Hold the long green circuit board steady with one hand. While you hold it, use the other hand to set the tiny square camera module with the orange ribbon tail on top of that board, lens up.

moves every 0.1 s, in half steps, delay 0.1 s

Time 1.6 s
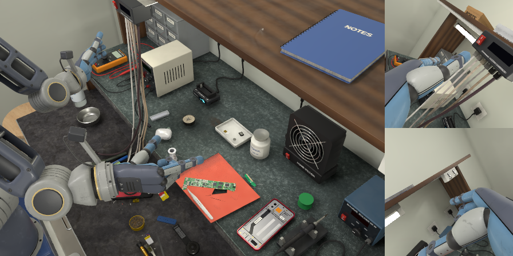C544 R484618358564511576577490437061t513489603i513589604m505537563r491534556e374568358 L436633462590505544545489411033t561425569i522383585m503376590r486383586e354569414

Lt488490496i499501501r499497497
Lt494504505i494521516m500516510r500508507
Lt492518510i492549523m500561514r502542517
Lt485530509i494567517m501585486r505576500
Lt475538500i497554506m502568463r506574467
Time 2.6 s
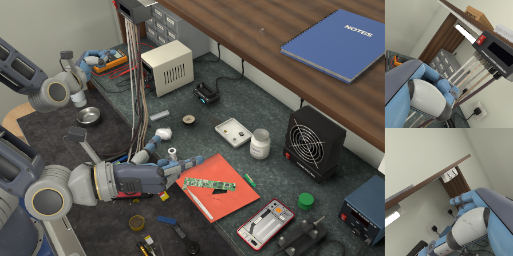C544 R484618358564511576577490437060t513490603i513588604m505537563r491534556e374568358 L436633462590505544545489411000t520461568i514456605m505463563r492466556e354569414

R508514527493498502500t500512496i500487494 L504502504506506503500i500502500
R515526545487496505500t500515490i500485488 L506506508509512505500
R520538560483494506500t500513487i500489488 L507510510513518507500i501504499
R524544573479492508500t500511490i500490493 L512512511517520508500
R527548581476492508500t501511494i501490497 L514514511519522509500
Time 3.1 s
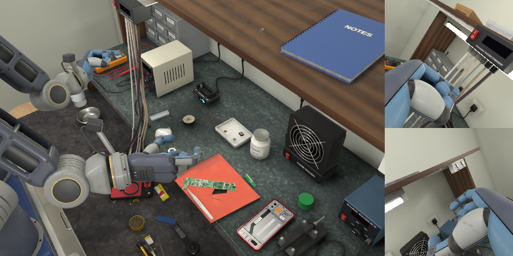C544 R490628373559526577581485443028t513511592i513567592m505537563r491534556e381568357 L440636464595506532532502405000t518463568i515460605m505463563r492466556e358570416

R529550586476492508500t501510498i501490499 L516514512520524511500
R529550586476492508500t501505499i501495499 L513514512520524511500
R521540565480494506500t500502500i501495500 L510510510514520508500
R511522535490496504500t500505500e524504515 L504506504507512504500
R503510517494498503500t499499499i500496499m500500499e509502522 L500502500504506501500
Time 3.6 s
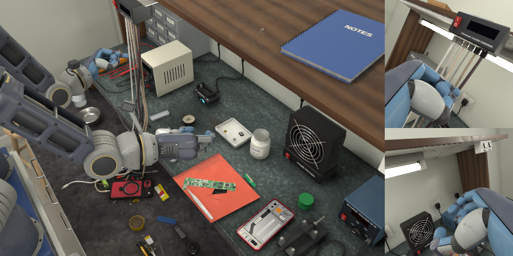C544 R495639389553541574585481450016t514519591i514558591m505537563r491534556e392569359 L443639466598510517516516402000t518463568i515460605m505463563r492466556e363572419

R502506516496498502500t501509497i502488495m500500498r500500498e506502525 L499500501504502501500
R503506514496498502500t500502499i500498499m500500499r501500500e508502524 L499500501504502501500
R503506511t501510498i501492497m500500499r500500498e506502522 L500500500504504501500
R503506511497500500500t500499501i499506503m500500501r500500501e506504522 L500502500503504503500
R502506513496500502500e506504522 L500502500501504501500
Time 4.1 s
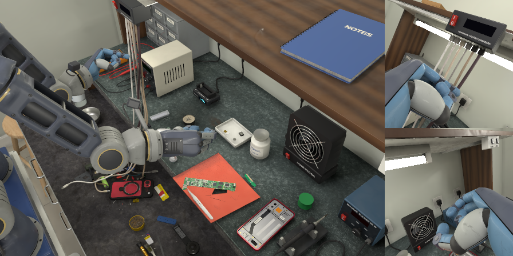C544 R497641393551544574586480452004t514526589i515550589m505536561r492534554e394570365 L443640466598511514512519403000t518463568i515460605m505463563r492466556e364572420

R502506513496498502500t500496502e506502522 L500500500503504500500
R502506513497498500500e506504522 L500500500504504501500
R503506511497498500500e506506522 L500502503503504503500
R503504514496498502500e505504521 L500500503503504503500
R503506514496500502500e505504521 L500500500
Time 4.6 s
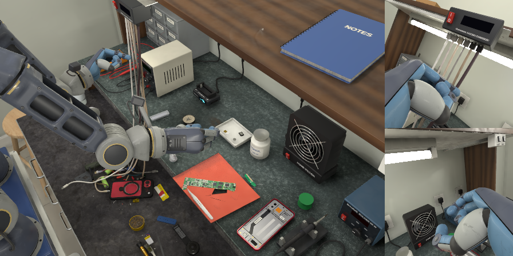C544 R498643397549547573587480454011t514522591i515556592m505536562r492534555e395571371 L444641467599512511508522403000t518463568i515460605m505463563r492466556e365572421

R509520531490498502500e514512549 L501504501509508503500
R520536560482494505500e522526587 L504512504516518507500
R527548584476492508500e524538608 L504518507519522509500
R527552587476492508500e519548613 L500518506520524511500
R529552586476492508500e514556613 L494518503521524512500
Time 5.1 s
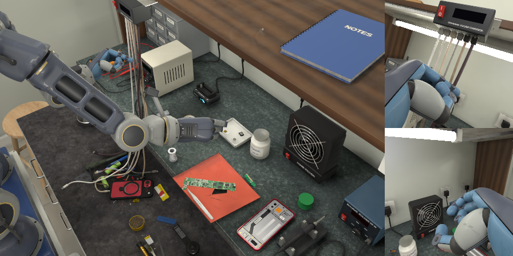C544 R503654413543561566590477462011t514522591i515556592m505536562r492534555e400578393 L445644468598518498492535407000t518463568i515460605m505463563r492466556e369574426

R529552586476492508500e510566612 L492522500520524511500
R530552587476492508500e508572605 L490524499521522509500
R530552587476492508500e509574592 L487524496521522509500
R530554584476492508500e514572575 L486526495521522512500
R530556584476492508500e525560549 L484528490523522511500
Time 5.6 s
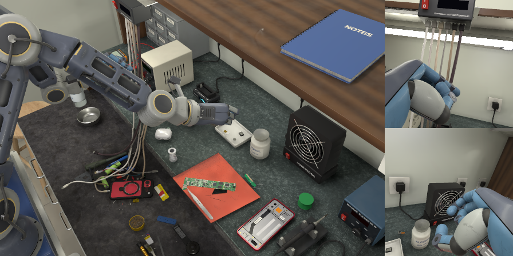C544 R512669436533578554594477475011t514522591i515556592m505536562r492534555e403597418 L443652467594530483469550419000t518463568i515460605m505463563r492466556e374578432

R530556584476492508500 L484528488523522511500
R532556583476492508500 L481528488523522511500
R532556583476492508500 L480528486523522511500
R532554586476492508500 L480530483523520511500
R532554586476492508500 L480530483523520514500
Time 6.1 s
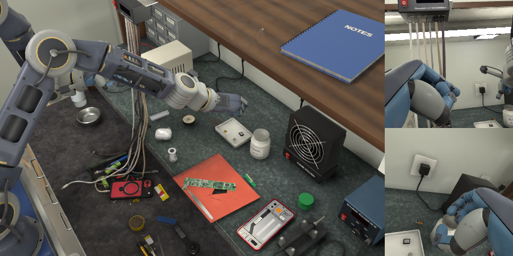C544 R520686459523590536597481487011t514522591i515556592m505536562r492534555e419607419 L438660463586544473449561439000t518463568i515460605m505463563r492466556e378581438

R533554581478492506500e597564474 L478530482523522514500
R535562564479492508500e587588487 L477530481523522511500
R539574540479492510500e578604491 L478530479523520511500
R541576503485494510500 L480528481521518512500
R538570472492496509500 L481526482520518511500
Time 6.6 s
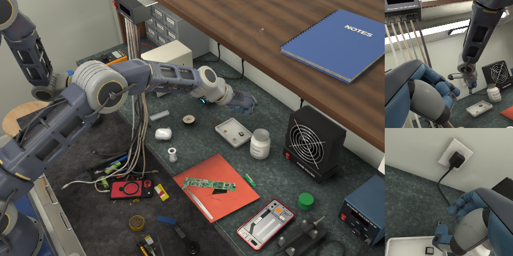C544 R532706471512598518599488497011t514522591i515556592m505536562r492534555e441629414 L432670458573561469432565466000t518463568i515460605m505463563r492466556e380583441

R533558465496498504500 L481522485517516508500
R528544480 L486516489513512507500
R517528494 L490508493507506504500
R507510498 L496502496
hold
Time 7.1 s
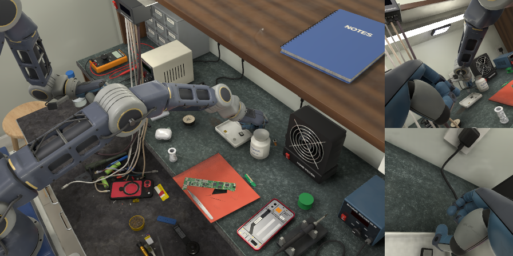C544 R537715467511598517599489498011t514522591i515556592m505536562r492534555e447640411 L429674456568566469427564476000t518463568i515460605m505463563r492466556e381584442

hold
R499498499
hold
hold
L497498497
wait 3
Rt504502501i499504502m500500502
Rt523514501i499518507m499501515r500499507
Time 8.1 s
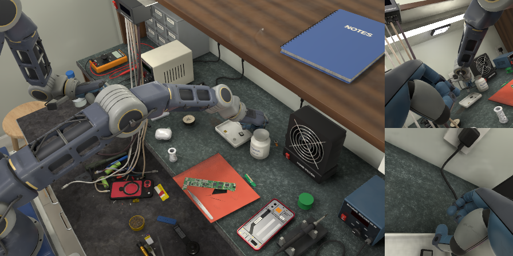C544 R537715467511598517599489498011t515523591i514557592m505536562r492534555e447640411 L429674456569566469427564476000t518463568i515460605m505463563r492466556e381584442

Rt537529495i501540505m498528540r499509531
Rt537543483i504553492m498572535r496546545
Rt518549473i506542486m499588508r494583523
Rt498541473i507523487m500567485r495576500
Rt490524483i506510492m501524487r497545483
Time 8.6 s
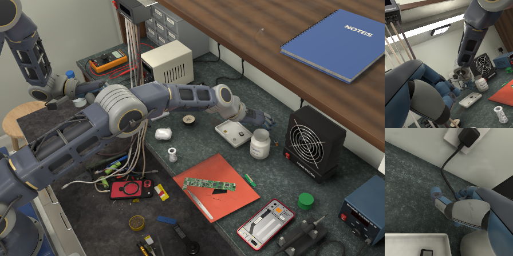C544 R537715467511598517599489498028t558576569i519615587m503619594r486605596e447640411 L429673456569566469427564476000t518463568i515460605m505463563r492466556e381584442

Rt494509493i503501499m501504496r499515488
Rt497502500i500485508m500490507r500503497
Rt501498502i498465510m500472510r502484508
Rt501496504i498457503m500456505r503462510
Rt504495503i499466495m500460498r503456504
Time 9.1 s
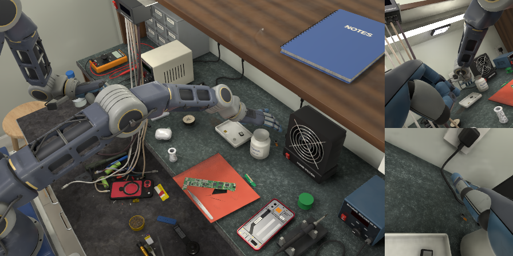C544 R537715467511598517599489498000t551584564i520585594m504596601r487601595e447640411 L429674456569566469427564476000t518463568i515460605m505463563r492466556e381584442

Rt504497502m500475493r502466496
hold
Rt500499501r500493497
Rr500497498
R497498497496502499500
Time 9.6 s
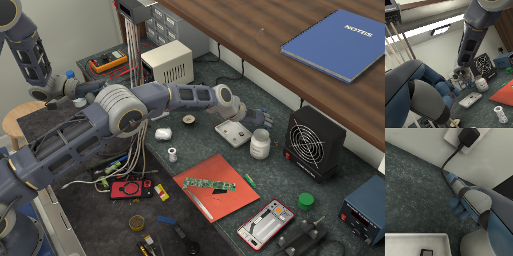C544 R537715467511598517599489498000t554581567i520568588m504571594r489567590e447640411 L429674456569566469427564476000t518463568i515460605m505463563r492466556e381584442

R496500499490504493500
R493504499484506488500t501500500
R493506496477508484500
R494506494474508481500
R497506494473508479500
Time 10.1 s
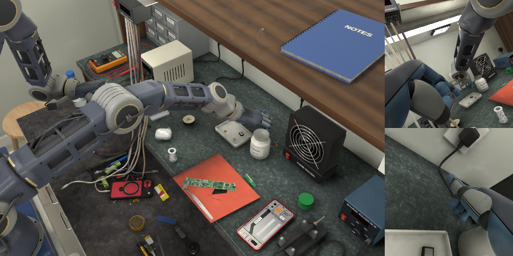C544 R537717466523597500597477495000t554580567i520568588m504571594r489566589e442644418 L429674456568566469427564476000t518463568i515460605m505463563r492466556e381584442

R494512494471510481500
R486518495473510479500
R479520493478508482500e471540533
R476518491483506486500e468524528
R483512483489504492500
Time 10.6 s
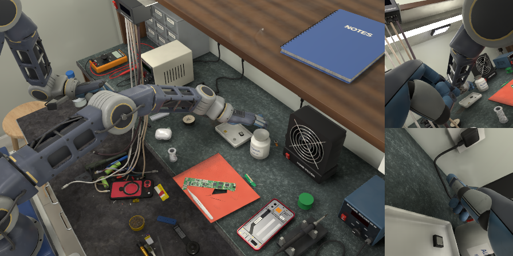C544 R534721464536591479592462494000t554580567i520568588m504571594r489566589e435654426 L429674456568566469427564476000t518463568i515460605m505463563r492466556e381584442

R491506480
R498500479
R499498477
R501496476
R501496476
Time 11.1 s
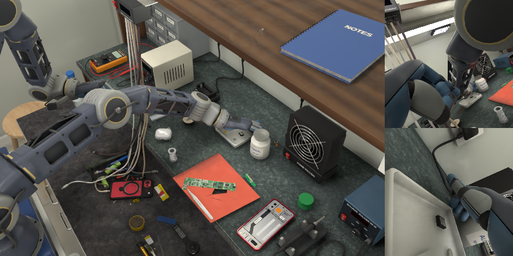C544 R533722459538589475591459495000t554580567i520568588m504571594r489566589e433650427 L429673456569566469427564476000t518463568i515460605m505463563r492466556e381584442

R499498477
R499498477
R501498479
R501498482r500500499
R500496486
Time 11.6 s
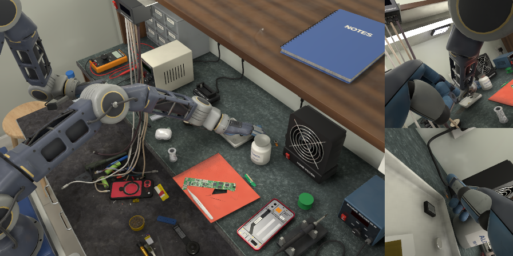C544 R533722453538589475591459495000t554580567i520568588m504571594r489566589e433647427 L429674456569566469427564476000t518463568i515460605m505463563r492466556e381584442

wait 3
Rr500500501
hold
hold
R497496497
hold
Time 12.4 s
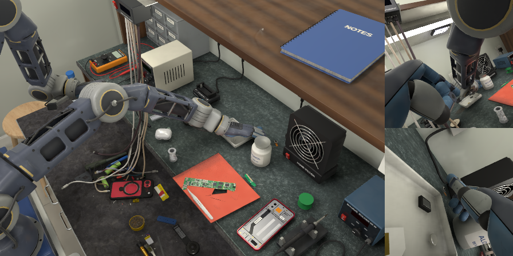C544 R533722452538589475591460495000t554580567i520568588m504571594r489566589e432646427 L429674456569566469427564476000t518463568i515460605m505463563r492466556e381584442

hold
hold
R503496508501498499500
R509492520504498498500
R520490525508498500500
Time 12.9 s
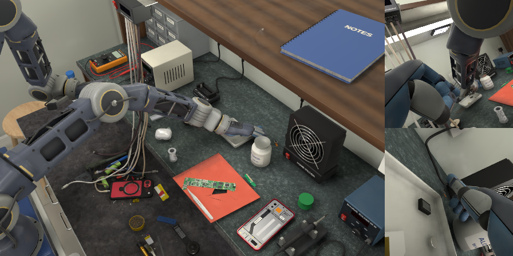C544 R535721455539589477591459495000t554580567i520568588m504571594r489566589e433647427 L429673456569566469427564476000t518463568i515460605m505463563r492466556e381584442

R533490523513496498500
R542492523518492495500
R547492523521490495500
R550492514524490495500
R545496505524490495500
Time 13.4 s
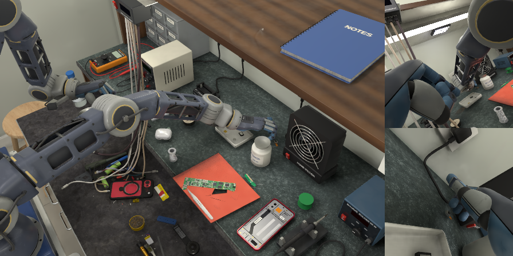C544 R546719461542590494590457494000t554580567i520568588m504571594r489566589e441655421 L429674456568566469427564476000t518463568i515460605m505463563r492466556e381584442

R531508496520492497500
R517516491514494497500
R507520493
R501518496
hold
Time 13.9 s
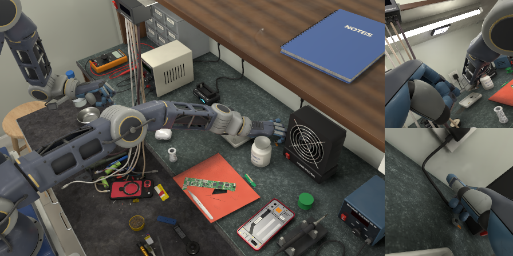C544 R551724460544590505590456493000t554580567i520568588m504571594r489566589e444660418 L429674456568566469427564476000t518463568i515460605m505463563r492466556e381584442

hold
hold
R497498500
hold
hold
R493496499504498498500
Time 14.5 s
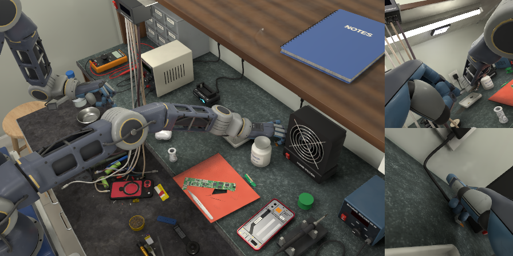C544 R551724460544590505590456493000t554580567i520568588m504571594r489566589e444661418 L429674456569566469427564476000t518463568i515460605m505463563r492466556e381584442

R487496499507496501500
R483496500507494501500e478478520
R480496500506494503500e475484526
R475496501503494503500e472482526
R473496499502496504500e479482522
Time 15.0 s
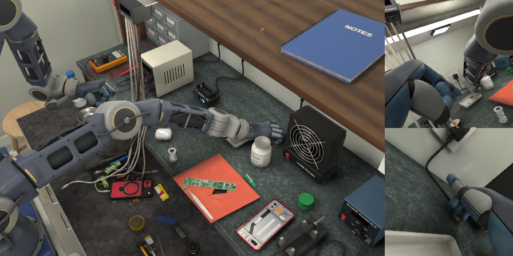C544 R547724461542590511591458495000t554580567i520568588m504571594r489566589e438655424 L429673456568566469427564476000t518463568i515460605m505463563r492466556e381584442

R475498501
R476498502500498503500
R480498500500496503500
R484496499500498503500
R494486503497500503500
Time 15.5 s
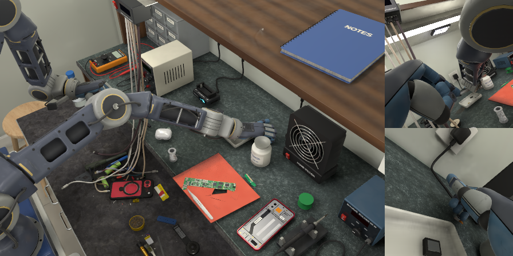C544 R541724462539591513592461498000t554580567i520568588m504571594r489566589e433652428 L429673456568566469427564476000t518463568i515460605m505463563r492466556e381584441

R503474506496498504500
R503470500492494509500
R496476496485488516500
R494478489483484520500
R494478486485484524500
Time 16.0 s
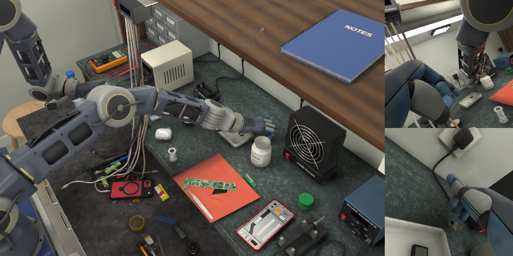C544 R541719462531595507595469506000t554580567i520568588m504571594r489566589e442641417 L429674456569566469427564476000t518463568i515460605m505463563r492466556e381584441

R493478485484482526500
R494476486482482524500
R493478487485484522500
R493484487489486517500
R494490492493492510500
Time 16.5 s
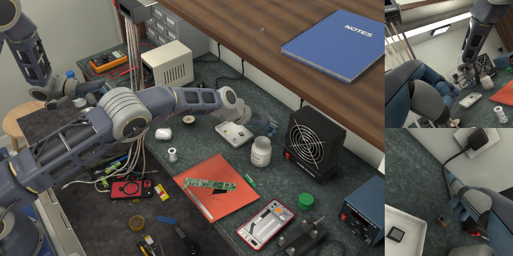C544 R539713458509600495597493524000t554580567i520568588m504571594r489566589e452638403 L429674456569566469427564476000t518463568i515460605m505463563r492466556e381584441

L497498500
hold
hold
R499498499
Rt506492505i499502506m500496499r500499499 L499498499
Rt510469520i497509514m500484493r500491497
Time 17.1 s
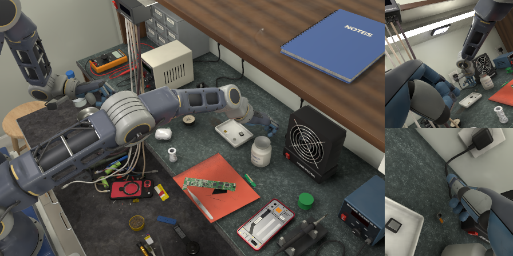C544 R539713457507600494597495525000t557577570i519569592m504569593r489565589e452639402 L429673456569566469427564476000t518463568i515460605m505463563r492466556e381584442

Rt496443533i495517515m500473483r501479489
Rt465425533i494518509m501471474r502471474
Rt455436519i495510503m500481477r502477471
Rt463461506i498504500
Rt482480498i499500500m501498493r501497490
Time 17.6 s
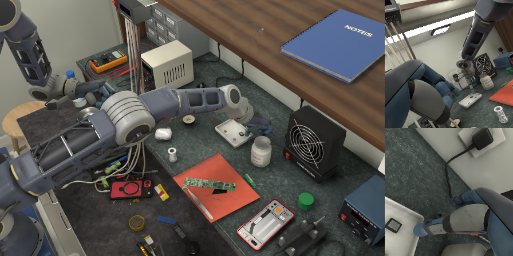C544 R539713457507600494597495525053t523497606i513589604m505537565r491534559e452639402 L429673456569566469427564476000t518463568i515460605m505463563r492466556e381584441

Rt492492498m501499497
Rt493503500i499495502
R499498499501502499500t495510497i499489497r500500499
R499498499501504499500t497511495i500489496
R499500501501504499500t499511489i500487487
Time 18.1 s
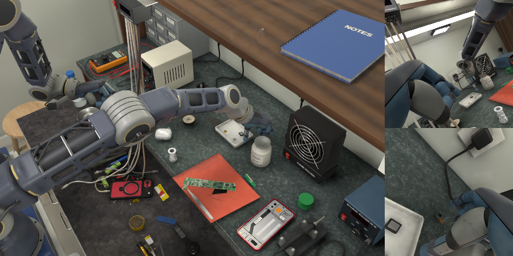C544 R539713457507600495597494524044t513500602i512578603m505537562r492534556e452639403 L429673456569566469427564476000t518463568i515460605m505463563r492466556e381584441

R499500501503506500500t500510488i500490488
R499500501504508498500t501511491i501490492
R499500501503508497500t501511495i501490497
R499500501503508497500t501510498i501489500
R500502500503510497500t500506499i500498499
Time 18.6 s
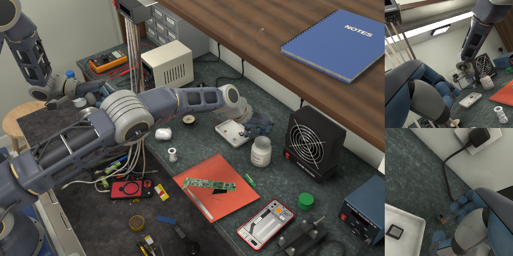C544 R539714458508600497598492517020t514516591i514561592m505537562r492534556e451640404 L429673456568566469427564476000t518463568i515460605m505463563r492466556e381584441

R500502500504510496500t500510498i501492497m500500498r500500498
R497502500504510496500t500504500i500497500m499500500r500499500
R499500499503510497500t500502499i501491498m500500499r500500499
R499500499504510498500t501496501i500500502m500500501r500500501
R499502499504508498500t501502499i501496499
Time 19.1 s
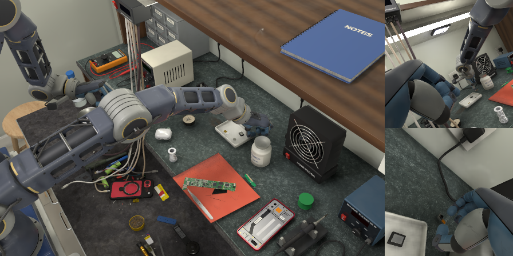C544 R540715459511599499599489508010t514522590i515553590m505536561r492534555e450640407 L429673456568566469427564476000t518463568i515460605m505463563r492466556e381584441

R499500499501506499500t502512496i502490496m500500498r500501498
R499500499501504499500t500501501i499502501m500500501r500500501
R499500499501504499500m500500501r500500501
hold
Rt500497501
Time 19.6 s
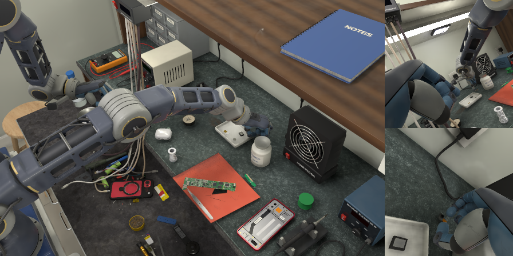C544 R540716459512599500599488504011t514523591i514556592m505536563r492534556e449641408 L429673456568566469427564476000t518463568i515460605m505463563r492466556e381584441

Ri500501500
hold
R500498497
R510502496
R520506494
R527512492
R528514494
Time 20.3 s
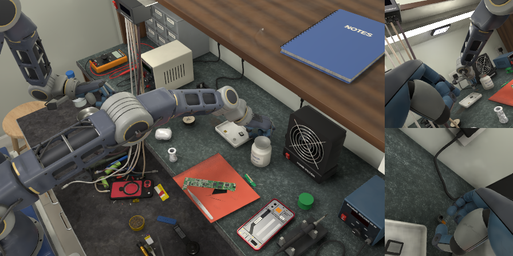C544 R544717458512599500599488504011t515522591i514556592m505536563r492534556e451647407 L429673456568566469427564476000t518463568i515460605m505463563r492466556e381584441

R518520495
R507522496
R500520497
R499516499
hold
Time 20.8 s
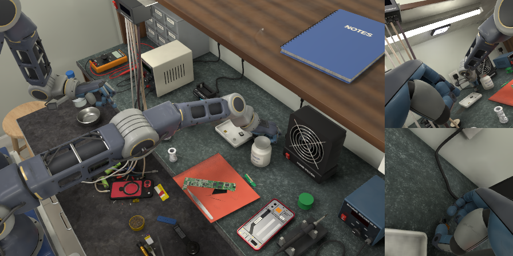C544 R547722457512599500599488504011t514523590i514556592m505536563r492534556e452657407 L429673456569566469427564476000t518463568i515460605m505463563r492466556e381584441

hold
Rt500499501
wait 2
R493502499t500498502
R490496502
hold
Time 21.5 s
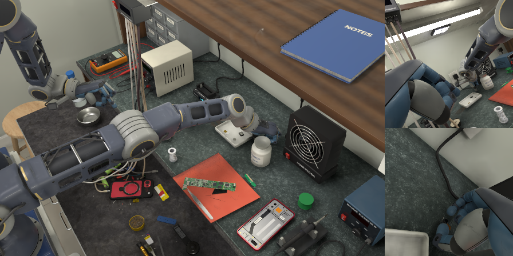C544 R546722457512599500599488504010t514524590i514556592m505536563r492534556e452655407 L429674456568566469427564476000t518463568i515460605m505463563r492466556e381584442

R494500500
Rt501498501
hold
Rt501503501i501495500
Rt500504500
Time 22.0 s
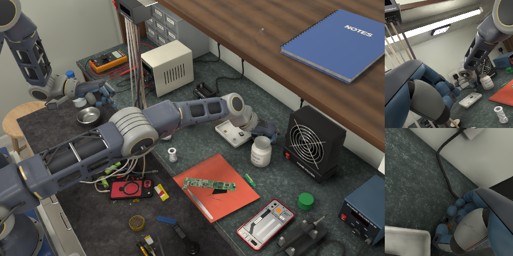C544 R546722458512599500599488504009t514524591i515554592m505536563r492534556e452655407 L429673456569566469427564476000t518463568i515460605m505463563r492466556e381584441

Ri500495500
Rt500503500i500495500
Ri500495500
Rt500502500i501495500
Rt500496500i501495499
